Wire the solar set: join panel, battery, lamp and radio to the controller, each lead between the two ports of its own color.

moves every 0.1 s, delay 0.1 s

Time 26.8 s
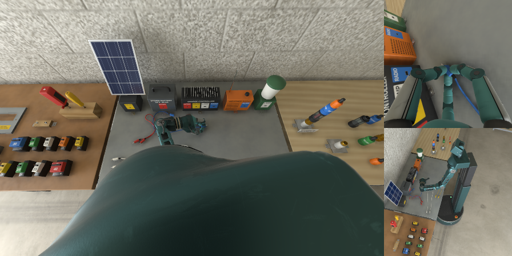C564 R516683342570568519434573482007t500489650i511507651m490506651e487642268 E475564

R500495500t500508496
R500492500m516491490
R500490500
R500487500
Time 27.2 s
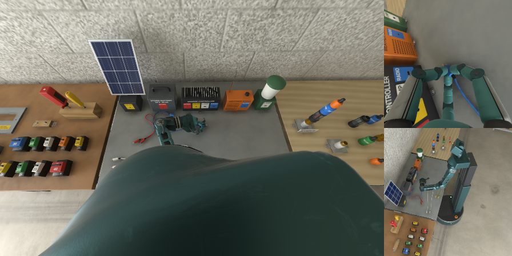C564 R516681342570568519434573482006t500491650i511506651m490506651e488642268 E475564

R500485500
R500489500i484492491m517492490
Ri484492491m517492490
Ri484492490m517492489
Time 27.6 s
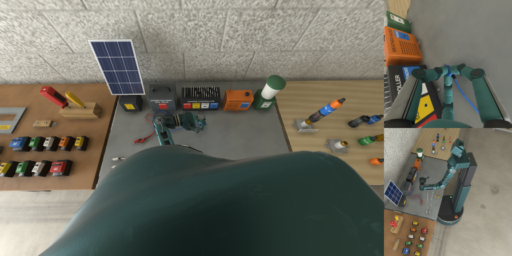C564 R516676342570568519434573482006t500491650i511506651m490506651e488642267 E475564

Rt500506497i484492490m517492489
R501500499t500509495i480491487m520490486
R505499494500502500500t500514491i474487481m526487480
R510497488500503500500i473487480m527487479
R515496481500505500500i473487480m527487479
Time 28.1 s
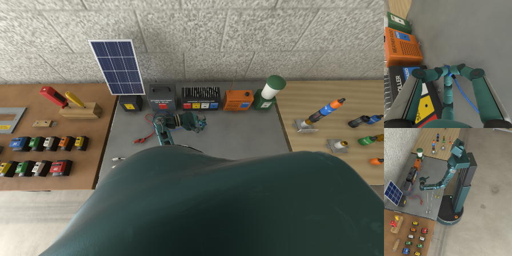C564 R517676341571568518434573483004t500492649i511506651m490506651e489643265 E475564

R518496476500507500500t500512493i473487480m527487479
R522496472500508499500i473487480m528487479
R524496470500509499500i473487480m528487479
R526497468500509500500i473487480m528487479
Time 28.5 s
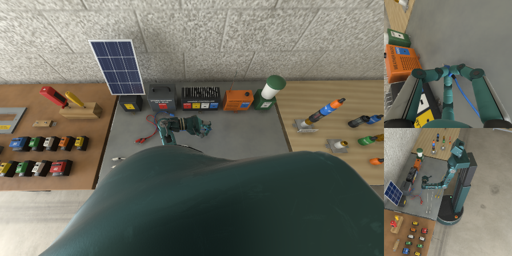C564 R525674331572568512433573489004t500492648i511506651m490505651e492644258 E475564

R525498468500509500500i473488480m528487479
R526499468499510500500t500511494i472488480m528488479
R526499468499510499500i472488480m528488479
R525499469500510499500i472488480m528488479
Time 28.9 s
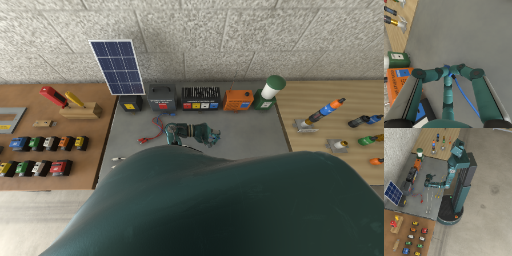C564 R536674317573569502431573498004t500492649i511506651m491505651e495645251 E475564

R523499471500509499500i472488480m529488479
R520499475500508500500i472488479m529488478
R517500479500506500500i472488479m529488478
R514500484500505500500t500511494i472489479m529488478
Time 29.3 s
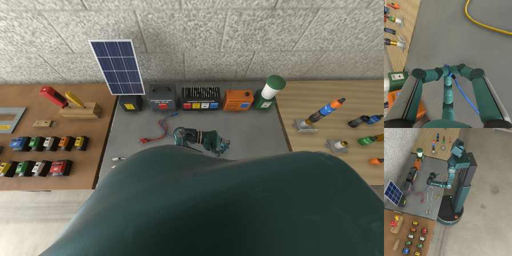C564 R546673305572569492432573507004t500492649i511506651m491505651e496645245 E475564

R510500488500504499500i471489479m529488478
R505500494i471489479m529488478
R502500498i471489479m530488478
Rt500510495i471489479m530488478
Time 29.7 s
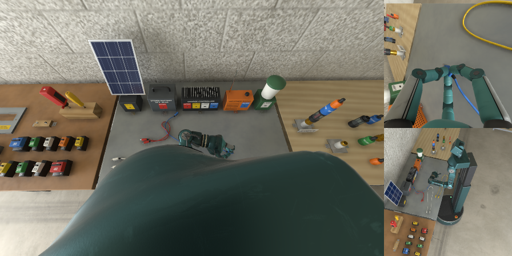C564 R548673301573568490433573510004t500492649i511506651m491505651e496645243 E475564

Ri471489479m530488477
R501500500i471489479m530488477
R505500497i471489478m530488477
R510500493500501500500i470489478m530488477
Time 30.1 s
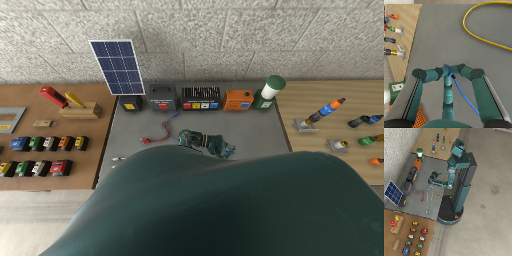C564 R549673301573568490433573510004t500492649i511506651m491505651e496645243 E475564

R516500488500502500500i470489478m530489477
R520500486500502500500t500509495i470489478m530489477
R523500484500503500500i470489478m531489476
R524500484500503500500i470489478m531489476
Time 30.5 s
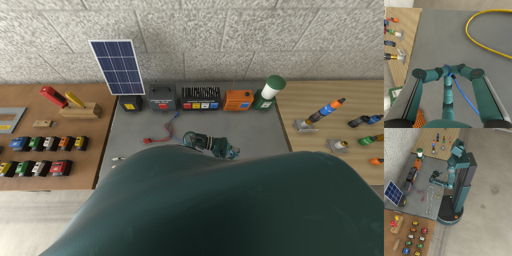C564 R556673297572568488433573511004t500492649i511506651m491505651e495645239 E475564

R522499486500503500500i470489477m531489476
R518499488i470489477m531489476
R514500490500501500500i470489478m531489476
R510500492500501500500t500508496i470489478m531489476
